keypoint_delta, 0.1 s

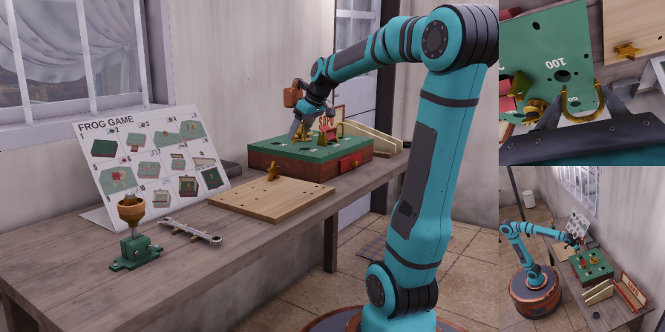R 158 289 1398, -35 88 31, -67 -1 -74, 69. Base. Camera 1224, -1 28 96, 100 3 0

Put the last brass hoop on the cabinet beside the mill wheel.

R523508524496500494509501509 B500500500
